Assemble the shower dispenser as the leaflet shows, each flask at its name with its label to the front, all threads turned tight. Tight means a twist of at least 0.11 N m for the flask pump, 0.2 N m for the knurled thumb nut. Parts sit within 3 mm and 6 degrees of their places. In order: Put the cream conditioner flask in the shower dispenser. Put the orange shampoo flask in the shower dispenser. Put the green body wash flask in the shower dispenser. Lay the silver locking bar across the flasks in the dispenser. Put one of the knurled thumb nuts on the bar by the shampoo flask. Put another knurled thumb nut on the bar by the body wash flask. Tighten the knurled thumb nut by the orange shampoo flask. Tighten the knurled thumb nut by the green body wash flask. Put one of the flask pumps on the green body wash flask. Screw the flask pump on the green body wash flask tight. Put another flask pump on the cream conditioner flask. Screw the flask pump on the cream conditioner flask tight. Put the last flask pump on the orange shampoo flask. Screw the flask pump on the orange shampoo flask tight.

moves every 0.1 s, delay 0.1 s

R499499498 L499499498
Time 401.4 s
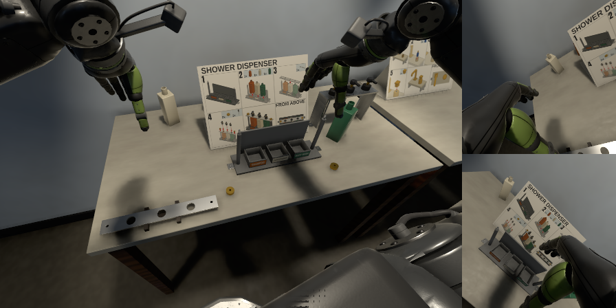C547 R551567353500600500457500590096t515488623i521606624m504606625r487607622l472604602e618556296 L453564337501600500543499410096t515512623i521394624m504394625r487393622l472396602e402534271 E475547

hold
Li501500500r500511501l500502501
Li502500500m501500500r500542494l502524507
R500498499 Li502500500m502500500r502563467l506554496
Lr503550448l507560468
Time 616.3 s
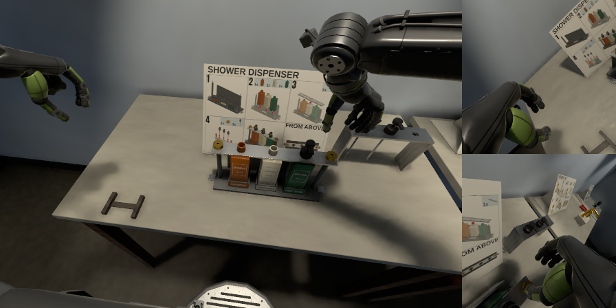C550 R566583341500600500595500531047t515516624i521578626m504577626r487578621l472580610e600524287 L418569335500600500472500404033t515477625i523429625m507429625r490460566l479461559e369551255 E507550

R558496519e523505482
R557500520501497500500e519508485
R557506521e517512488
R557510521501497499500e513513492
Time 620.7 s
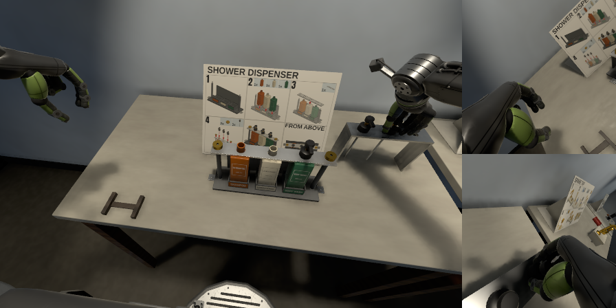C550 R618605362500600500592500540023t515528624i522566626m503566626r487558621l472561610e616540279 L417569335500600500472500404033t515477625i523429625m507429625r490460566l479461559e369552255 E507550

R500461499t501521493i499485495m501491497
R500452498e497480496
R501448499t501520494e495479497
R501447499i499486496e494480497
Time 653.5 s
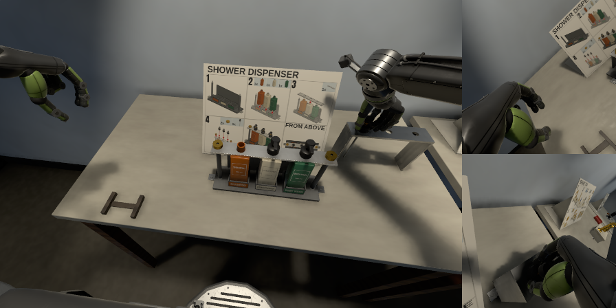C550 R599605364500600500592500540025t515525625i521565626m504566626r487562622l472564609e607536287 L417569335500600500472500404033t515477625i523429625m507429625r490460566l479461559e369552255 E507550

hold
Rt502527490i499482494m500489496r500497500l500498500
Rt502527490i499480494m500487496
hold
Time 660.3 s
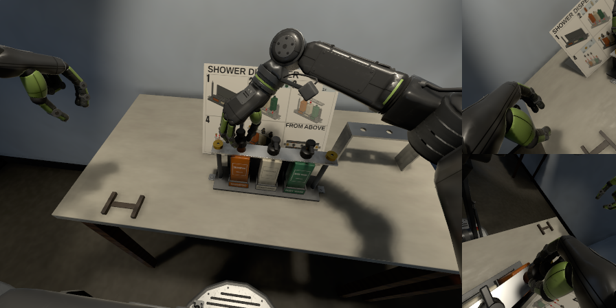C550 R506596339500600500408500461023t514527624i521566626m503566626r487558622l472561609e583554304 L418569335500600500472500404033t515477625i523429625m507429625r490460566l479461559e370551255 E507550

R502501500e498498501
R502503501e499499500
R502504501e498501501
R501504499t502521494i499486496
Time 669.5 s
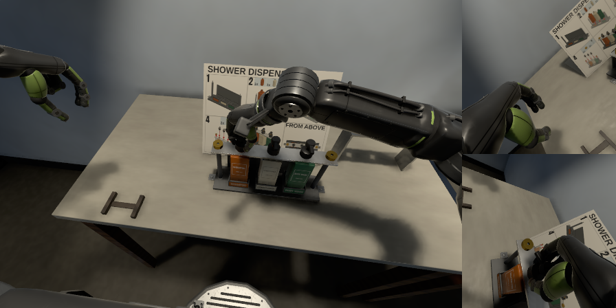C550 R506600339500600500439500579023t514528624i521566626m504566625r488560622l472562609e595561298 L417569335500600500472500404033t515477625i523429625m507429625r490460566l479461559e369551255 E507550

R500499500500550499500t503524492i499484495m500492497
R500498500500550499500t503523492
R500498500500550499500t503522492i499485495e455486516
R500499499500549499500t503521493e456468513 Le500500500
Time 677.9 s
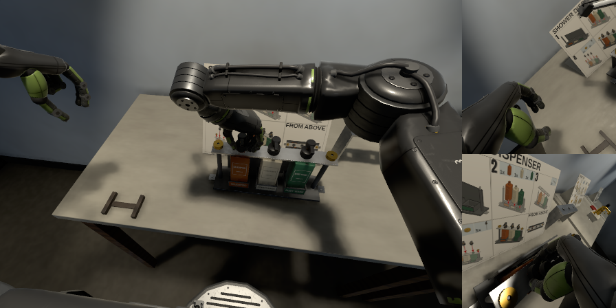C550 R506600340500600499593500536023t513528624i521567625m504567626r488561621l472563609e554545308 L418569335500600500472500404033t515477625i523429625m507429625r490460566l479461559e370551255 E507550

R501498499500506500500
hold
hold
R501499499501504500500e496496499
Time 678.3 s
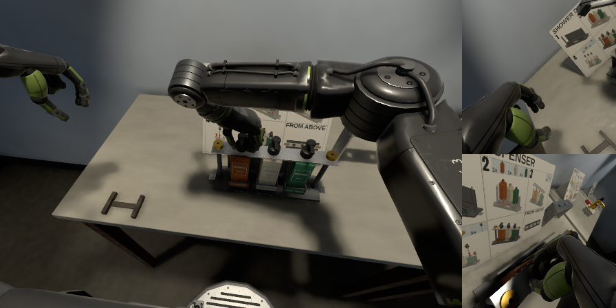C550 R506600340500600499595500530023t513528624i522567625m504567626r488561621l472563609e553544307 L418568335500600500472500404033t515477625i523429625m507429625r490460566l479461559e370551255 E507550

R501498499501508500500t510526491m500489496e493496499
hold
hold
R501498499500501501500
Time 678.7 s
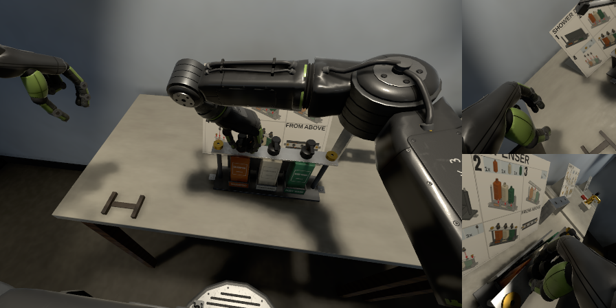C550 R506600340501600500597500524023t513528624i522567625m504567626r488561621l472563609e551543307 L418569335500600500472500404033t515477625i523429625m507429625r490460566l479461559e370551255 E507550

hold
Rt508519494i499489497m500492497
R501498499500501500500t503507499i499496499m500497499
Rt500499500i500501500m500501500r500501500l500501500
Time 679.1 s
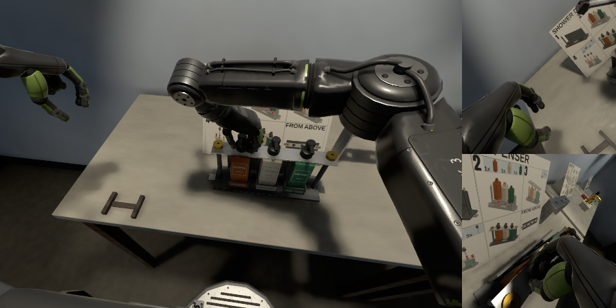C550 R506600340500600500597500524024t513528624i522567625m504567626r488561621l472563609e552543307 L418569335500600500472500404033t515477625i523429625m507429625r490460566l479461559e370551255 E507550

Rt500497500i500503500m500503500r500504500l500504500
Rt501496500i500505500m500505500r500506500l500506500
R501499498t502488500i500513500m500511499r500516500l499515500
Ri500509500m500508499l500513500
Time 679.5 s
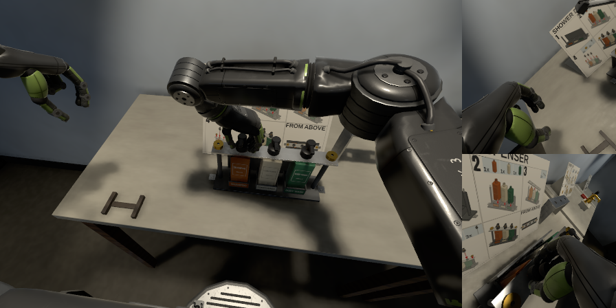C550 R506600341500600500597500523033t513524624i522572625m504571626r488566621l472568609e552543307 L418569335500600500472500404033t515477625i523429625m507429625r490460566l479461559e370551255 E507550

Rt501494500i499504500l501510500
Rt501499500l501504500
hold
hold
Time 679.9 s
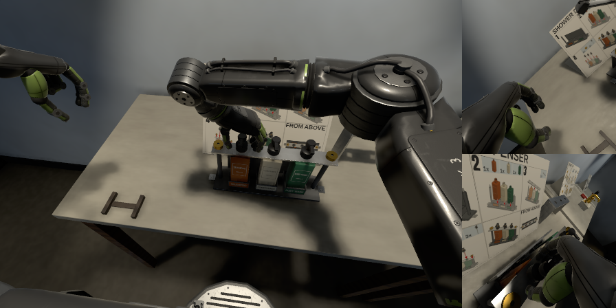C550 R506600340500600500597500523047t515515624i521578625m504578625r487578621l473580609e552543307 L418569335500600500472500404033t515477625i523429625m507429625r490460566l479461559e370551255 E507550

hold
R501488499e497489498
R501475499e497479496
R501469499500499500500e497474494
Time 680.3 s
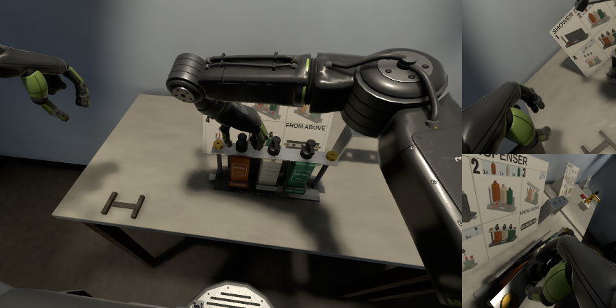C550 R506597340500600500597500523047t515516624i521578625m504578625r488578621l473580609e551542307 L418569335500600500472500404033t515477625i523429625m507429625r490460566l479461559e370551255 E507550

R504469498500497500500e500475494
R514476495500491500500e516480495
R526482492500483500500e533476492
R540485489500473500500e549462482
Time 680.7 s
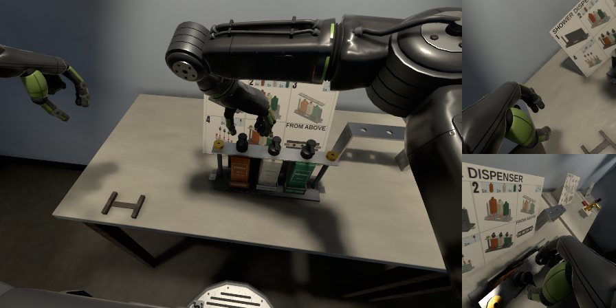C550 R510586339500600500594500533047t515516624i521578625m504578625r488578621l473580609e555531304 L418569335500600500472500404033t515477625i523429625m507429625r490460566l479461559e370551255 E507550

R551484486500467500500e564464474
R556484483499464500500e576480469
R556486483499462500500e583500464
R557487483499462500500e585515455
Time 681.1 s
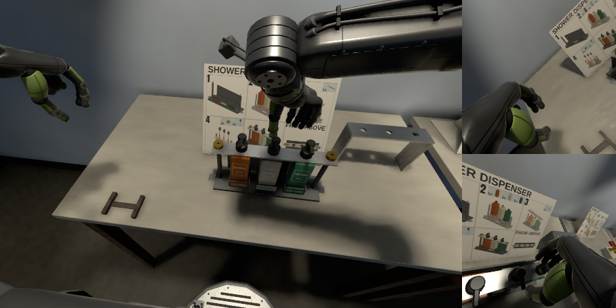C550 R532580334500600500566500575047t515516624i521578625m504578625r488578621l473580609e583518294 L418569335500600500472500404033t515477625i523429625m507429625r490460566l479461559e370551255 E507550

R559487483499462500500e582523442
R558487483500462500500e573529433
R556488484500463500500e559533430
R557489484499473500500
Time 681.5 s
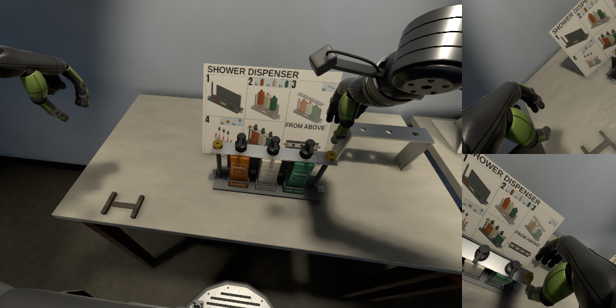C550 R556574327500600500514500599047t515516624i521578625m504578625r488578621l473580609e618527270 L417569335500600500472500404033t515477625i523429625m507429625r490460566l479461559e369552255 E507550

R559489483500486500500
R560491482500495500500
R561493482
R558495482
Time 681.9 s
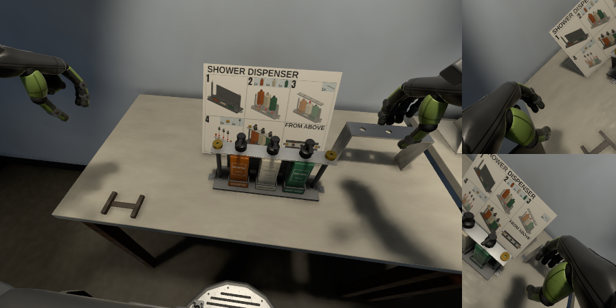C550 R582570321499600500495499600047t515516624i521578625m504578625r488578621l473580609e633541244 L417568335500600500472500404033t515477625i523429625m507429625r490460566l479461559e369551256 E507550

R554496483
R543497486
R531498489
R518498494
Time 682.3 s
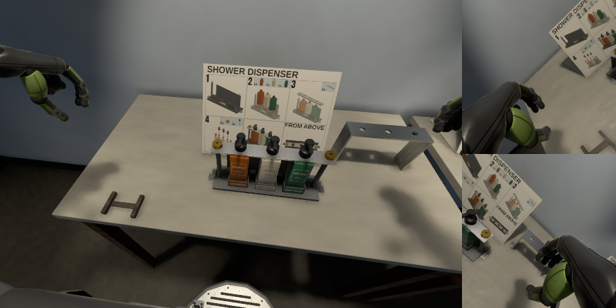C550 R603569315499600500495500600047t515516624i521578625m504578625r488578621l473580609e635550229 L417568335500600500472500404033t515477625i523429625m507429625r490460566l479461559e369551256 E507550

hold
hold
hold
hold
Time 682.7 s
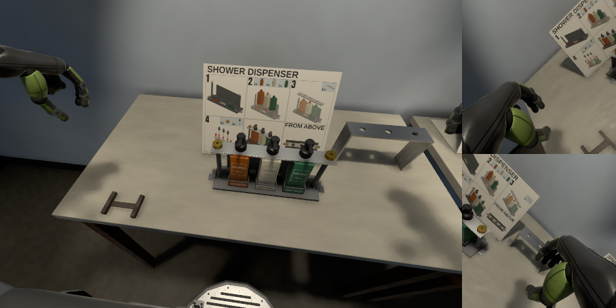C550 R606568314500600500495500600047t515516624i521578625m504578625r488578621l473580609e635552226 L417568335500600500472500404033t515477625i523429625m507429625r490460566l479461559e369551256 E507550

hold
R499499500
hold
hold
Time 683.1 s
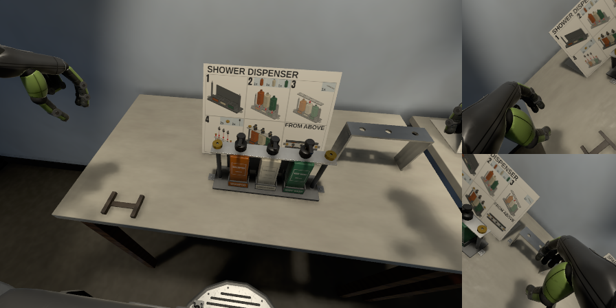C550 R606568314500600500495500600047t515516624i521578625m504578625r488578621l473580609e635552227 L417568335500600500472500404033t515477625i523429625m507429625r490460566l479461559e369551256 E507550

hold
hold
hold
hold
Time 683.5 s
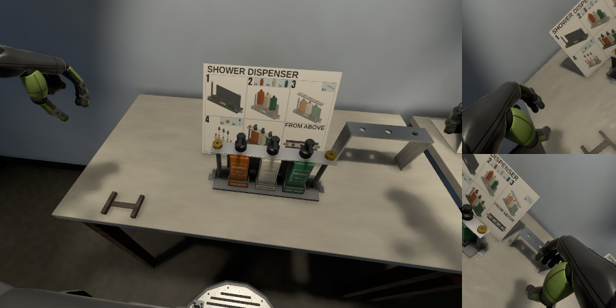C550 R606568314500600500495500600047t515516624i521578625m504578625r488578621l473580609e635552227 L417568335500600500472500404033t515477625i523429625m507429625r490460566l479461559e369551256 E507550

hold
hold
hold
hold
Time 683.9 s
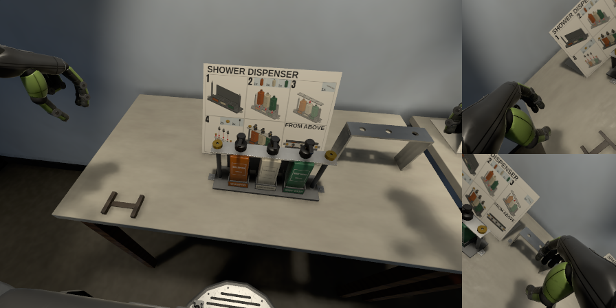C550 R606568314500600500495500600047t515516624i521578625m504578625r488578621l473580609e635552227 L417568335500600500472500404033t515477625i523429625m507429625r490460566l479461559e369551256 E507550

hold
hold
hold
hold
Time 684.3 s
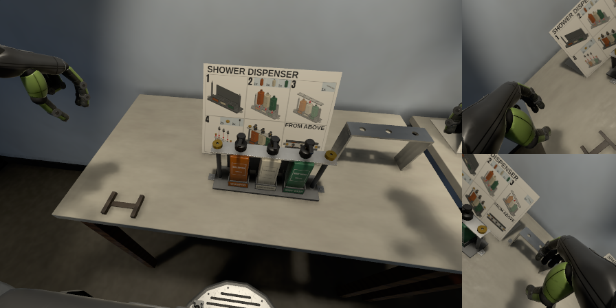C550 R606568314500600500495500600047t515516624i521578625m504578625r488578621l473580609e635552227 L417568335500600500472500404033t515477625i523429625m507429625r490460566l479461559e369551256 E507550

hold
hold
hold
hold
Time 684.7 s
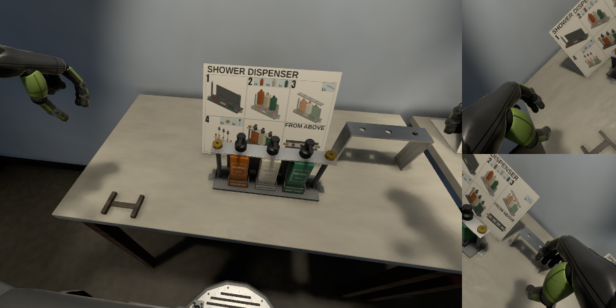C550 R606568314500600500495500600047t515516624i521578625m504578625r488578621l473580609e635552227 L417568335500600500472500404033t515477625i523429625m507429625r490460566l479461559e369551256 E507550

done
